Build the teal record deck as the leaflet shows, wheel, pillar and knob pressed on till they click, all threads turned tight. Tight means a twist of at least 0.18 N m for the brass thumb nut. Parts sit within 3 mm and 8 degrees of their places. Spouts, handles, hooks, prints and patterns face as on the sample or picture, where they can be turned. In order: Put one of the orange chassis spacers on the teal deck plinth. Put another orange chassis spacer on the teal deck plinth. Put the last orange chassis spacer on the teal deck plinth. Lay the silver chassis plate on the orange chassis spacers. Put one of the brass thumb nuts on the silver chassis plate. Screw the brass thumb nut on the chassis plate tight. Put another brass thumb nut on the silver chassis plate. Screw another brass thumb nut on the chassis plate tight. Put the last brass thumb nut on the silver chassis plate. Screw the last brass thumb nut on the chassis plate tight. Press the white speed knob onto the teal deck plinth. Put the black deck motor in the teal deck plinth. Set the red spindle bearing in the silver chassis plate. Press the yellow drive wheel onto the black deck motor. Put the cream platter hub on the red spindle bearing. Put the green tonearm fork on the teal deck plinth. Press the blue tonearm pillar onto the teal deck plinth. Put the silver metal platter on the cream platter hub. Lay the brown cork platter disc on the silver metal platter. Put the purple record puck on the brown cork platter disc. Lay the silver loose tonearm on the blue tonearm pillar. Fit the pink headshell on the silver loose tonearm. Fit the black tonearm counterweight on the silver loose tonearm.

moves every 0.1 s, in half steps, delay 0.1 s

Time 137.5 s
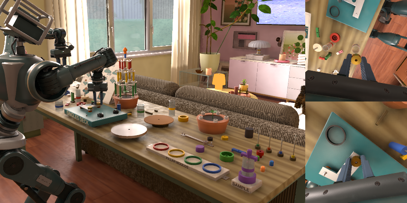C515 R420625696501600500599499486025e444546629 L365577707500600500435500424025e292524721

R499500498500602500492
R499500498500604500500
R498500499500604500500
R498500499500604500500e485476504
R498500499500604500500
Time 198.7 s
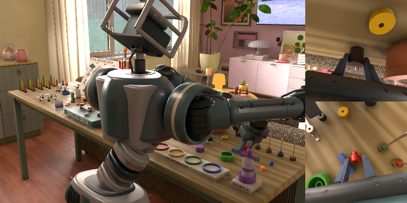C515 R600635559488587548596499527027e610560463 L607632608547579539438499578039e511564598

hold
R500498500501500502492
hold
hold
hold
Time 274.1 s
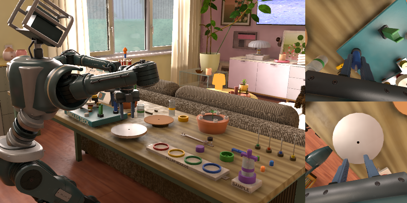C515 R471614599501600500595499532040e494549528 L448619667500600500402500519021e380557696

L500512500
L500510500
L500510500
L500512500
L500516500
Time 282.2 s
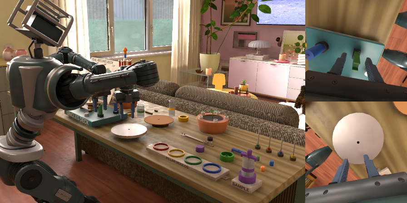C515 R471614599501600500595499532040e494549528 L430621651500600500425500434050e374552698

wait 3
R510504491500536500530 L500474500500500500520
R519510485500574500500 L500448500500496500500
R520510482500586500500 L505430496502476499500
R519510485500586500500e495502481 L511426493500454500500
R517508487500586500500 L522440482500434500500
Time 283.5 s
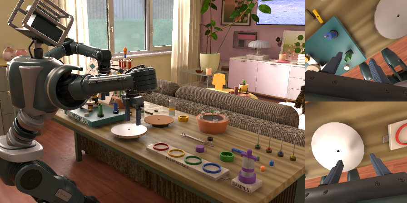C515 R479618592500600499551499414070e492552519 L441601642500600501504501400070e384537687

R514508490500586500500e496504486 L539502469502416499500
R516510489500586500500e496508486 L539506469499416498500
R515512488500586500500e495508489 L538512471499414498500
R513512488500586500500e495508489 L536518474500414500500
R514512490500586500500e496508486 L533528477500416500500
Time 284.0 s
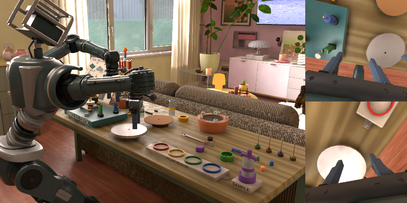C515 R483621589500600499472499404070e491554515 L452602634500600501576501435070e394533676

R514516490500586500500e497508488 L527538478500416500500
R508524492500578500500e498508492 L521546484500416500500
R505528495500564500500 L513552488500416500500
R503518497500538500500 L510558491499416498500
R500506500 L509562494499418498500
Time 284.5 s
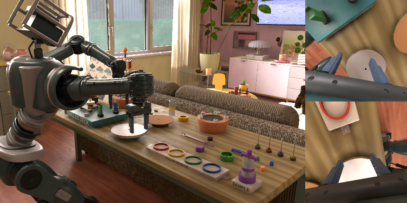C515 R485627587500600500416500445070e491556513 L458614629499600501600501510070e401535669

L505560496500432500500
R500500500 L503552497500450500500
L501530498500474500500
L500508500
hold
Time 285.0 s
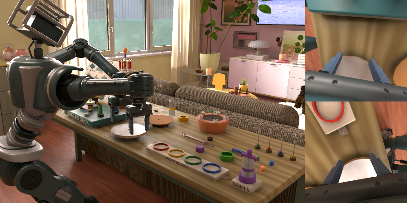C515 R485627587500600500415500447070e491556513 L459627628499600500584501554070e404539666

hold
R498516499 L500516500
R496530499499500498500 L499530498
R498532499 L499532498
R500526500500500500500 L500526500
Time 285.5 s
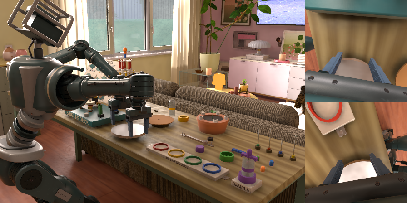C515 R485632587501600499415500447070e491558514 L459632628499600500585501553070e406541666

R500522500 L500522500501500498500
R500516500 L500516500
R500508500 L500508500
R500502500
hold
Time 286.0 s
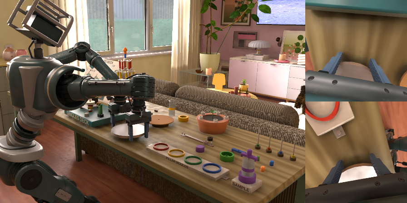C515 R485636586501600499415500447070e492559515 L459636628500600501585499553070e407543665

hold
R497500505 L502500493
R494500510 L505500488
R494500510 L506500490
R494500508 L506500492
R494500508 L506500492
R493500512 L505500488498502501500
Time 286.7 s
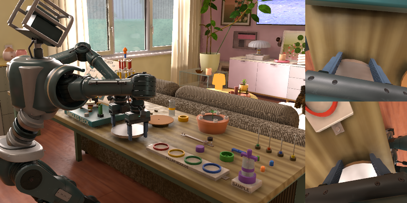C515 R484636588501600499415500447070e493558518 L460636626500600501584499554070e408543664

R493498514 L506500484
R494498516 L507500481
R492498517 L507500479
hold
hold
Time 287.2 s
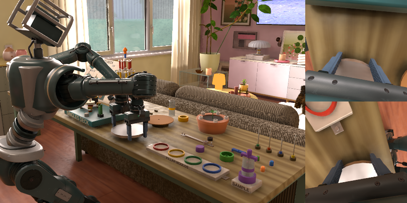C515 R483636588501600497415500447071e493558519 L460636626499600503584500554071e408544663

R492480517 L507482481
R491462521 L506462484495500497500
R490444532504498501500 L500444494495498497500
R486436547504496501500 L496436507495498497500
R484432564506494500500 L492432523495496497500
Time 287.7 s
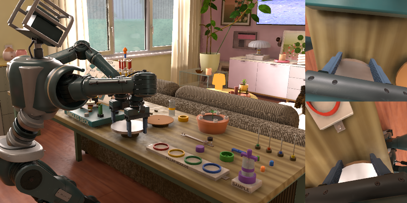C515 R483628591501600497416499446071e494554522 L459628629498600503584500555071e404538666

R481432576507494502500 L489432534495494497500
R479434582505492503500 L484434540493494498500
R477436585504492501500 L482436542495494495500
R474438586506492500500 L479440545495494495500
R470442589507492502500e494460578 L475442546495492497500
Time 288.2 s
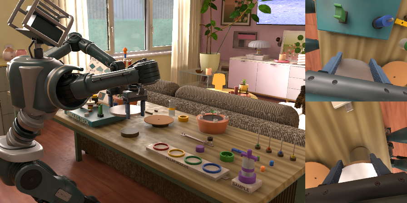C515 R479612608501600497420499440071e495545539 L453611644499600503579499561071e391529677

R465448592507490502500 L472448549495492497500
R459454594506490500500 L466456551495492497500
R453464594506490500500 L460466552497492497500
R448472593507490502500 L458472551497492497500
R444480592505490503500 L454480552495492497500
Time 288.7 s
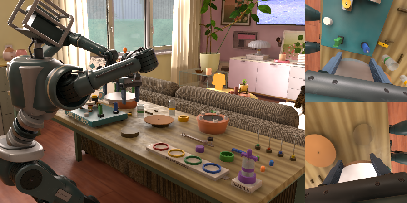C515 R471601630502600497427499432071e492538562 L442601663499600502573499569071e373524686

R440488591505490503500 L450486551495494497500
R435492590507490502500 L447494550497494497500
R432494587507490502500 L444496546497492497500
R427496584507490502500 L441498543497492497500
R424500581507492502500 L439498541497494497500
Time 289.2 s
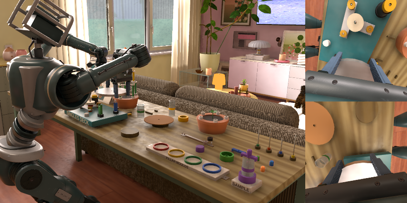C515 R457600650502600497434499425071e482538584 L425600680499600502565500576071e353526695

R419502576505492503500 L436500538497494497500
R416504571505492503500 L433504535497494497500
R412504565507494504500 L431506529497496497500e419534514
R413506561507494504500 L433508527497496497500e419548514
R418512556505494505500 L439514521497498497500e426560512
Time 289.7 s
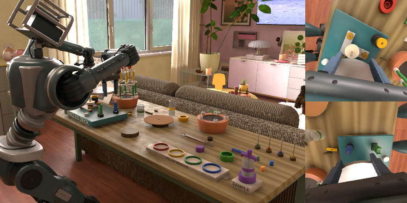C515 R439603667502600497440499420071e469541602 L404603693499600502558499581072e329534699

R426516549505496505500 L448518516497498497500e435554505
R442520539 L467522507e457544503
R460522527505500505500 L485522500497502497500e476536504
R472514518505500505500 L500514492e495520504
hold
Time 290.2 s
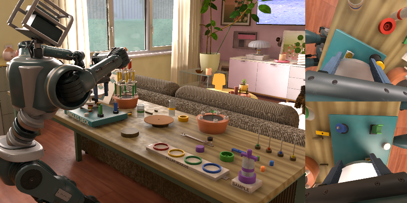C515 R427609674502600497444499417071e461545609 L391609699498600501555500584072e318546700

R482494511 L511494487497504497500
L511494487
L511496487
R480500512 L509500487
R480504510 L507504488
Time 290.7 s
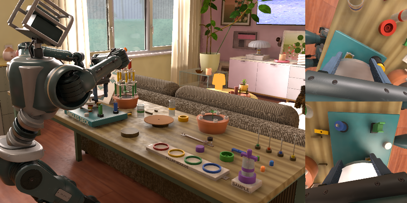C515 R427610675502600498444499417071e461546609 L391610699498600502554500584072e318546700

R480502510 L509504487
R482498511505502503500
R482500511 L511500487
R482506511 L511506487
R484508509 L510510485
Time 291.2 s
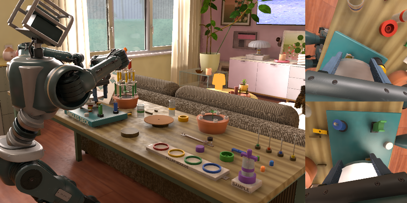C515 R427612675502600498444499417071e460547610 L390612700498600502554500584072e317547700

R484508509 L512508484
R484508511 L513508486
R484508511 L511508489
R482508511 L511510487
R484508511 L511510487
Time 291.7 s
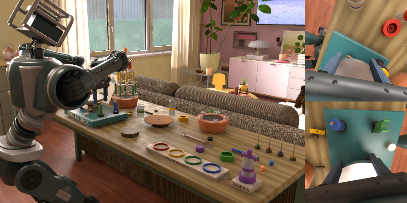C515 R427616674502600498444499417071e461548610 L391616699498600502554500584072e318548701

R484508511 L513508486
R484508511 L513508486
R484508511 L511508487e507514504
R482506511 L511508487e505518505
Le505508503
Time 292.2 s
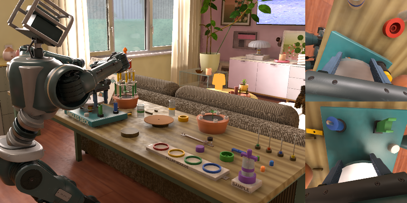C515 R427620674502600498444499417071e461550611 L391619699498600502554500584072e318551701

R482498511
hold
hold
R488498508 L509500489
R491500505 L507500494
R497500503 L503500497
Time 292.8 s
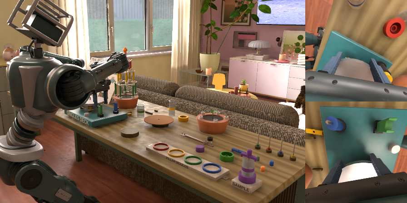C515 R427620674502600499444500417071e461550610 L391619699498600501555500584072e318551701

R500500500 L498500501
R505500496 L495500504
R511496493 L491496505
R509476495 L495474504
R505450496 L506448498500502500500
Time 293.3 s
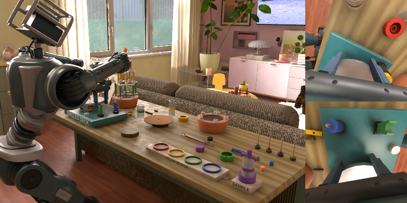C515 R428619674500600500443500417070e463549609 L389619700499600500556500583070e316552701

R521430486500502500500 L536436488500506500500
R542424472500506500500 L569436479500510500500
R567438457500508500500 L595450470500512500500e598446509
R585460446500506500500 L610468464500514500500e615450504
R595480437498508501500 L619486464500514500500e624466498
